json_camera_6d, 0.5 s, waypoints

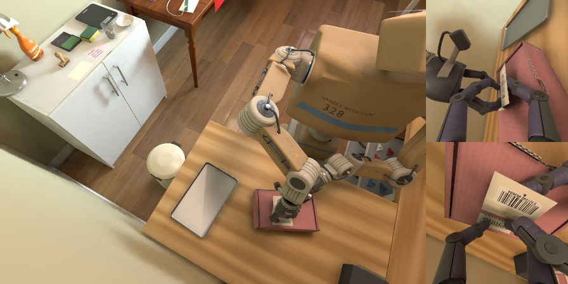R 261 285 833, 8 63 77, 95 -28 14, 26, tips 0 -21 146, 0 21 146. L 272 214 833, -84 54 4, 3 -2 100, 25, tips 0 22 146, 0 -19 146. Base. Camera 1723, -1 -43 -90
{"right": {"position": [0.261, 0.285, 0.833], "rotation": [-0.305, -0.724, 0.619, 0.949, -0.282, 0.137], "gripper": 0.026, "thumb": [0.000, -0.021, 0.146], "index": [0.000, 0.021, 0.146]}, "left": {"position": [0.272, 0.214, 0.833], "rotation": [-0.542, -0.840, -0.003, 0.029, -0.022, 0.999], "gripper": 0.025, "thumb": [0.000, 0.022, 0.146], "index": [0.000, -0.019, 0.146]}, "base": [0.000, 0.000, 0.000]}

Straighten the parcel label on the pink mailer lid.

{"right": {"position": [0.262, 0.287, 0.839], "rotation": [-0.304, -0.728, 0.615, 0.949, -0.287, 0.129], "gripper": 0.030, "thumb": [0.000, -0.022, 0.147], "index": [0.000, 0.023, 0.147]}, "left": {"position": [0.271, 0.214, 0.833], "rotation": [-0.542, -0.840, -0.003, 0.028, -0.022, 0.999], "gripper": 0.023, "thumb": [0.000, 0.020, 0.146], "index": [0.000, -0.019, 0.146]}, "base": [0.000, 0.000, 0.000]}
